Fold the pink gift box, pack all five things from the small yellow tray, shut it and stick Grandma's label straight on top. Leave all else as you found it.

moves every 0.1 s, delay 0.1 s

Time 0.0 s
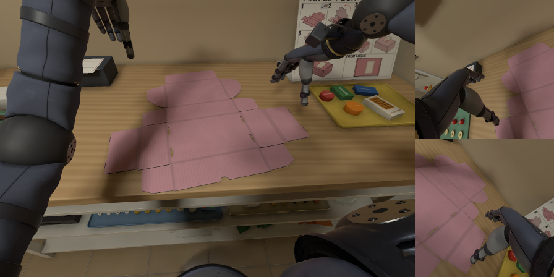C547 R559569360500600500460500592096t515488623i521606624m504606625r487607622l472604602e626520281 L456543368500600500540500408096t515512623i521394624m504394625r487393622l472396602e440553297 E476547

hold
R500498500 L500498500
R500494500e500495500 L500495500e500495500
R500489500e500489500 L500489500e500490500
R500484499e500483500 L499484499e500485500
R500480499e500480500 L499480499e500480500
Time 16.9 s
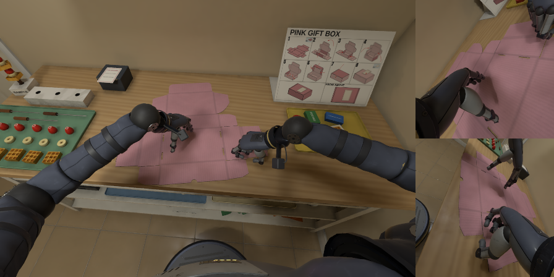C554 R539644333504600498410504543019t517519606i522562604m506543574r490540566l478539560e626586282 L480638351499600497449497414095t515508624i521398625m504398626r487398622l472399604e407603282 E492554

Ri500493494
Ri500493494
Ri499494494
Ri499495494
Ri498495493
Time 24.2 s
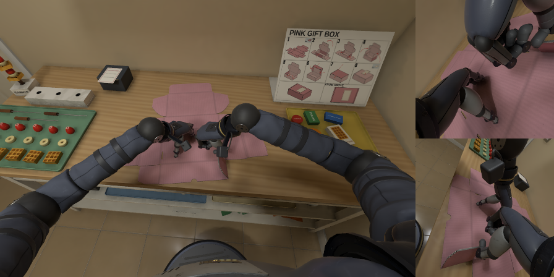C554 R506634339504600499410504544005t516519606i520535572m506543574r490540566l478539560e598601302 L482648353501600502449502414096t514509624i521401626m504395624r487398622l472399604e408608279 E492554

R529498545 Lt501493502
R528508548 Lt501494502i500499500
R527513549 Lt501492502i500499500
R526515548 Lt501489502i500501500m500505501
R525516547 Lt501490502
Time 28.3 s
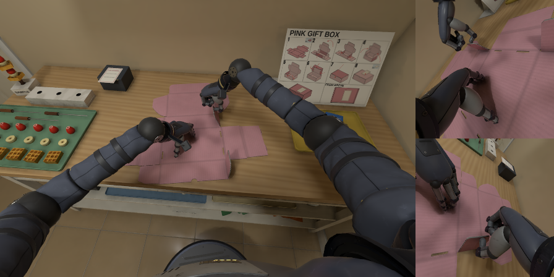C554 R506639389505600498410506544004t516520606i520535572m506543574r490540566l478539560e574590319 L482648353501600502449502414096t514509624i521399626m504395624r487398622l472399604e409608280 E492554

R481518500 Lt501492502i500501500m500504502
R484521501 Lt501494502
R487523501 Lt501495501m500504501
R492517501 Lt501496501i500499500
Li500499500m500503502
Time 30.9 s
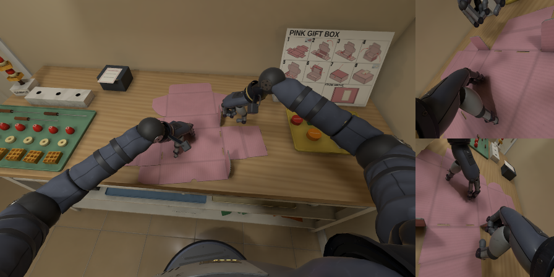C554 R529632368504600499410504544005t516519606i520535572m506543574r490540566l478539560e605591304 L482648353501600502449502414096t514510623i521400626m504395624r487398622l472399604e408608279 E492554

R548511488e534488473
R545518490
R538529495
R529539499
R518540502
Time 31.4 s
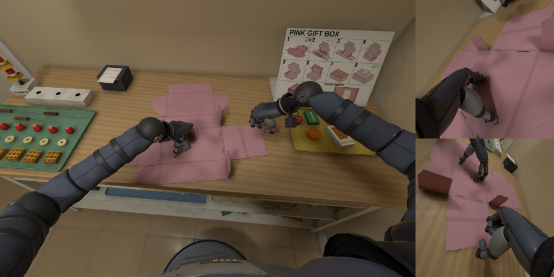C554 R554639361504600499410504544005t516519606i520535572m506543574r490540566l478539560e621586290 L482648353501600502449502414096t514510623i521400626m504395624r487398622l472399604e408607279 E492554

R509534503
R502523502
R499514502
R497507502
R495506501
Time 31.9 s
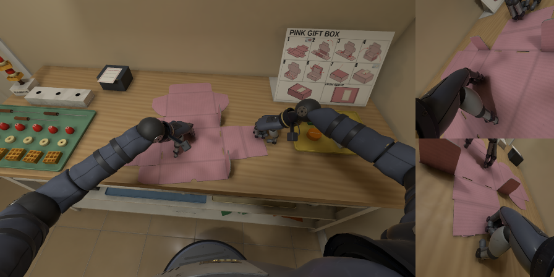C554 R559653361504600498410504544005t516519606i520535572m506543574r490540566l478539560e620590288 L482648353501600502449502414096t514510624i521400626m504395624r487398622l472399604e408607279 E492554

R493506501
R492506501
R491506501
R492505501
R495504501
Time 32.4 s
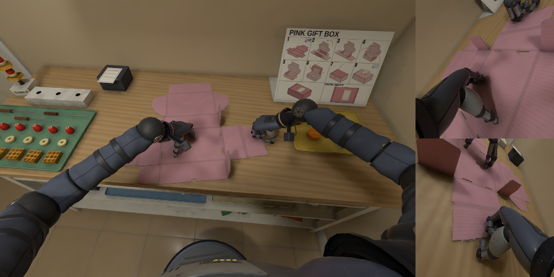C554 R556653361505600499410505544005t515519606i520535572m506543574r490540566l478539560e619591289 L482648353500600502449502414096t514510624i521400626m504395624r487398622l472399604e408607280 E492554

R497503501
R498500501
R498496501
R497491501
R496488502
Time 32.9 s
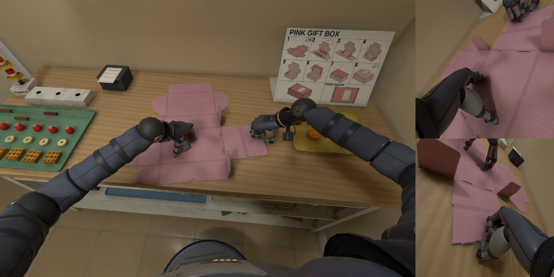C554 R555652360505600498410505544006t515519607i520535572m506543574r490540566l478539560e619591289 L482648353501600502449502414096t514510623i521400626m504395624r487398622l472399604e408607279 E492554

R493486502
R490484501
R486482501
R482480500
R477481500
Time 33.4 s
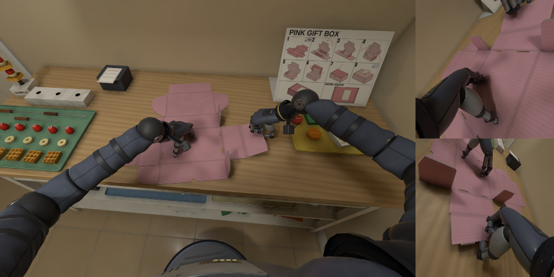C554 R552643360505600498410505544007t513517608i520535572m506543574r490540566l478539560e619588290 L481648353500600502449502414096t513510623i521400626m504395624r487398622l472399604e408608279 E492554

R474484500
R471489500
R470494500
R469500499
R471506500e486506511
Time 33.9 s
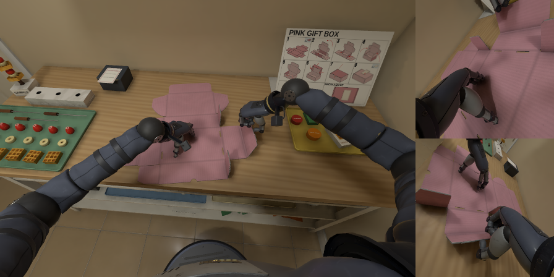C554 R540634359505600499410505544006t515519606i520535572m506543574r490540566l478539560e616588295 L482648353500600502449502414096t513510624i521400626m504395624r487398622l472399604e408608280 E492554

R474513500e486507509
R476519500
R479521500
R481520501
R481515501
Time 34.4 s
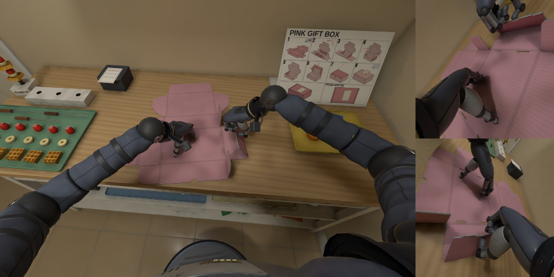C554 R527640358505600498410505544005t516519606i520535572m506543574r490540566l478539560e608593300 L482648353501600502449502414096t514510623i521400626m504395624r487398622l472399604e408607279 E492554

R481516501
R484519501
R488519502
R493513502
hold
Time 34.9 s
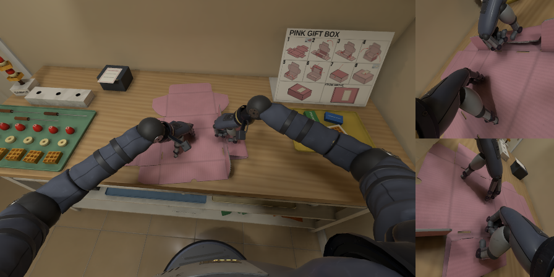C554 R519648358504600498410505544005t516519606i520535572m506543574r490540566l478539560e602598301 L482648353501600502449502414096t514510623i521400626m504395624r487398622l472399604e408608279 E492554

hold
hold
R511503503
R523504504
R531505505
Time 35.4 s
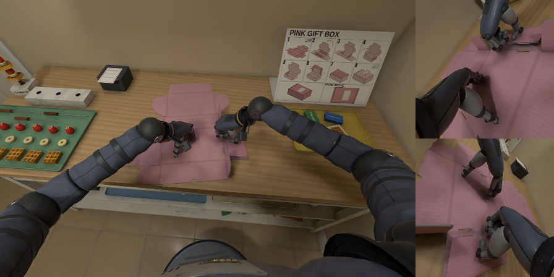C554 R522649358505600498410505544005t516519606i520535572m506543574r490540566l478539560e603598301 L482648353501600502449502414096t514510624i521400626m504395624r487398622l472399604e409608279 E492554

R532505505
R531505504
R527506504
R517511504
R507516503
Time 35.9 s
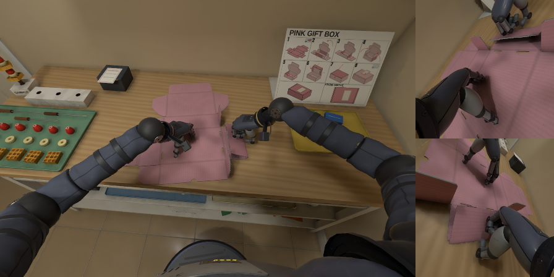C554 R538651359504600499410504544005t516519606i520535572m506543574r490540566l478539560e612595295 L482648353501600502449502414096t514510624i521400626m504395624r487398622l472399604e408608279 E492554

R497513502
R493507502
R492506501
R493505501t501500500
R495504501
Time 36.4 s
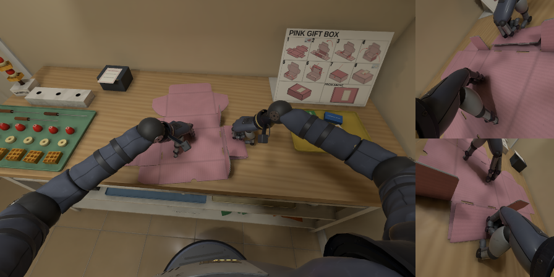C554 R537654359504600499410504544005t515519606i520535572m506543574r490540566l478539560e611596295 L482649353500600502449502414096t514510624i521400626m504395624r487398622l472399604e408608279 E492554

R496503501
R497500501
R497495501
R496490502
R495488502
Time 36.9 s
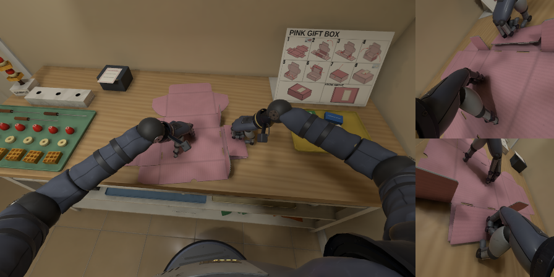C554 R536652359504600498410505544005t515519607i520535572m506543574r490540566l478539560e611596295 L482648353501600502449502414096t514510623i521400626m504395624r487398622l472399604e408608279 E492554

R493486501
R491484501
R489484501
R488486501
R487488501
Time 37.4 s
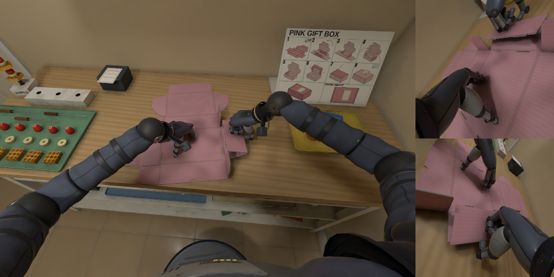C554 R533644359504600498410505544006t515518607i520535572m506543574r490540566l478539560e611594296 L482648353500600502449502414096t514510623i521400626m504395624r487398622l472399604e408608279 E492554

R487490501
R489494501
hold
hold
hold
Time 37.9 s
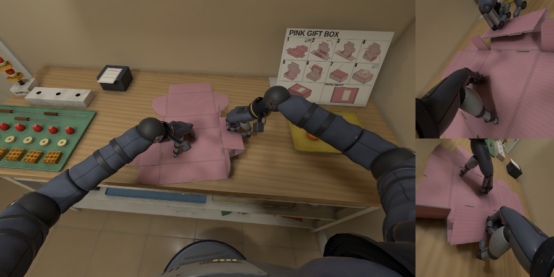C554 R530640358505600498410505544006t515518607i520535572m506543574r490540566l478539560e609593299 L482649353500600502449502414096t514510623i521400626m504395624r487398622l472399604e408608279 E492554

R507493503t501501500 L493502497t501498501i500498500m500502502r500499500
R515482503t500500501 L489486497t502499500i500497499m500500501r500497500l500498499
R511468503t499498500i500501501e511482502 L489474499t501503499i500497499m500500501r500496500l500497498e489485507
R502459499t498496501i500502502 L493468499t501503499i500495498r500496500
R497462498t499494503i502505509 L495480498
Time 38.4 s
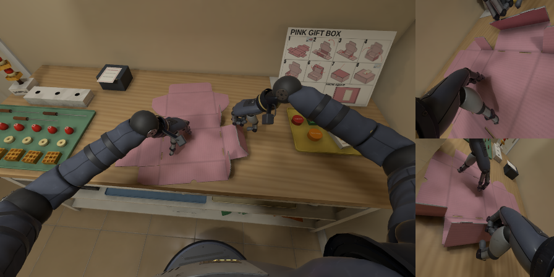C554 R535630358504600498410505544007t515517607i520535572m506543574r490540566l478539560e613588297 L478641350499600499449499414096t515510623i521398625m504395625r487395622l472398603e405604279 E492554

R494472499t500491510i502523523 Li500497499
R495485501t501486515i500529532
Rt502478512i498530538
Rt503481506i495542531 L500500500
Rt501489501i496537516
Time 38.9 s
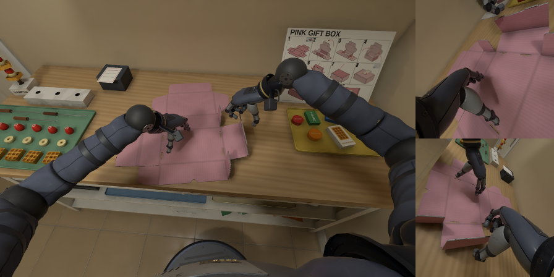C554 R533620358504600498410505544046t515495624i520569617m506543574r490540566l478539560e613584300 L478638350499600498449498414096t515512623i521395624m504394625r487393622l472399604e404602280 E492554

Rt499496499i497525501
Ri498511497
R500500499i499508498
R500499498t500499500
R500499498
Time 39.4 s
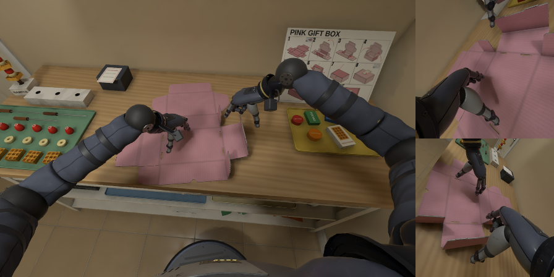C554 R533620358504600498410505544070t515488623i516603625m506543574r490540566l478539560e613584300 L477638351499600498449498414096t515512623i521395624m504394625r487393622l472398604e404602280 E492554

hold
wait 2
Lm500502500
Li499499500m500519499r500511501l500499500
Li496499499m500545485r500543494l502522506
Li495500499m502555462r502564467l505552495
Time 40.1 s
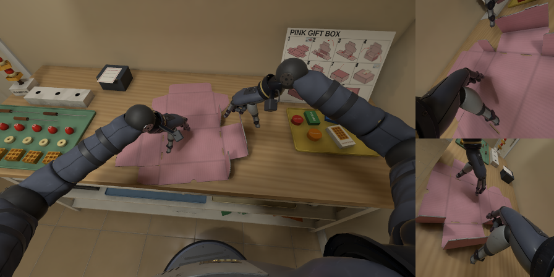C554 R533619357504600498410505544071t515488623i516603625m506543574r490540566l478539560e613584300 L477638351499600498449498414096t515512623i521395624m504399625r487395622l472398604e404602280 E492554

Lm502540457r503551447l507561468
Li498500500m502517469l505537452
hold
Lm500502493l500499487
Lm500500495r500500498l501501497
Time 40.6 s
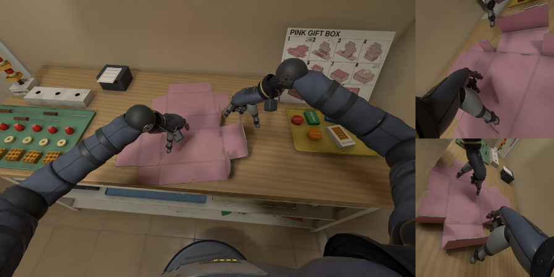C554 R533619357504600498410505544071t515488623i516603625m506543574r490540566l478539560e613584300 L477638351499600498450498414071t515512623i515394624m506456579r490461570l479461564e404602280 E492554

Lr500499496l500500497
R493499499500502500500 L494500506500503500500t500487502i500514502
R481499497500507500500 L482499518500508500500t500484500i500517499
R469499496499511499500 L471498529499513501500t500485497i500515496
R460498495499514499500 L464498536499516501500t500490492i500512486
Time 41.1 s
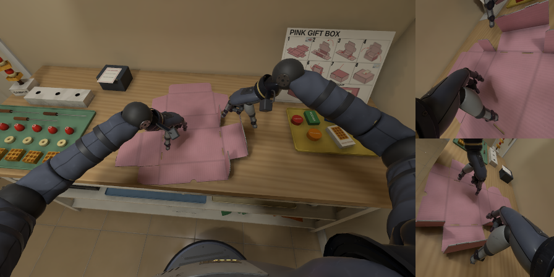C554 R529619357504600498412505548071t515488623i516603625m506543574r490540566l478539560e611585302 L474638354499600498445498417055t516501625i515407625m506456574r490460566l479461559e402600281 E492554

R456498494500516499500 L461498539499517500500t500489485i501511485
R457498494500516499500 L461498539499518500500t500490486i501510488
R458502494500515499500 L461502536500516501500t500492491i500503495
R461510494500515499500 L459509532500513501500t500496496i500502499
R470522495500511500500 L460515525500508501500t500497499i500501500
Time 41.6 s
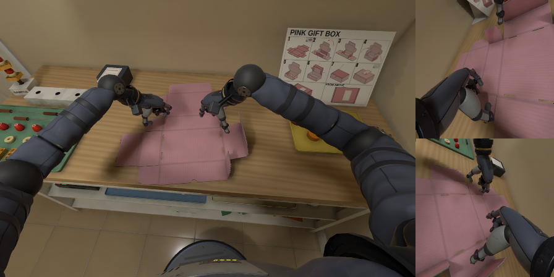C554 R507619354505600495429507570071t515488623i516603625m506543574r490540566l478539560e594590311 L454637374497600497422495437029t516484608i516424608m506456574r490460566l479461559e404590290 E492554

R484536497500506500500 L466517516500504501500t500499499i500504499
R496540499 L478514508t501497499i501505498m500500498r500500498l500500498
R501533499 L491507502t500500499i500501500m501500500r500500501l500500501
R501522499 Li499498501m500500501r500500501l500500501
Lm500500501
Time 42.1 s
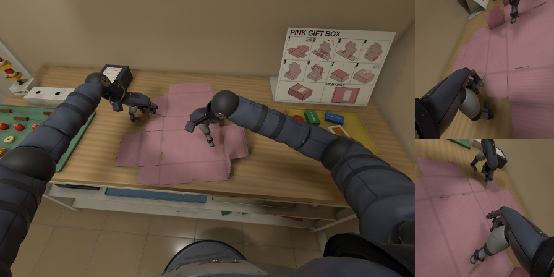C554 R498635353505600494437508578071t515488623i516603625m506543574r490540566l478539560e586599309 L439644382496600497417495444023t516480606i517428606m506456573r490460565l479461558e410588295 E492554

R500502500 Lt501500500i500499500
hold
L500500500
Lt499500500
Lt499500500
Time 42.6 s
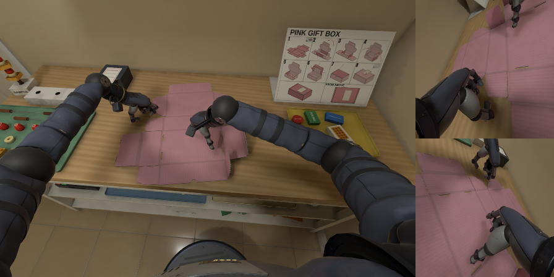C554 R499638353505600495437507577071t515488623i516603625m506543574r490540566l478539560e586600308 L439644382495600497417494444025t517481606i516426607m506456574r490460566l479461560e410588295 E492554

R500499500
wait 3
Li503505502
Li503508498
Li503509497
Li502509496
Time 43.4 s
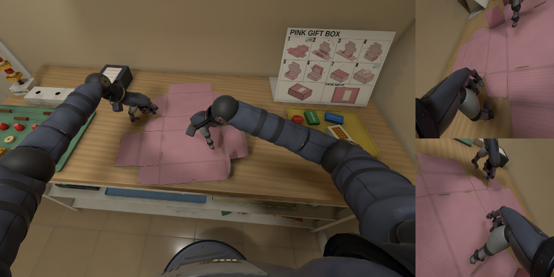C554 R499637353505600495437507577071t515488623i516603625m506543574r490540566l478539560e586600308 L439644382495600497417494444023t516481606i519430608m506456574r490460566l479461560e410588295 E492554

Li502508495
Li501508495
Li501508495
Li500507494
Li500507494
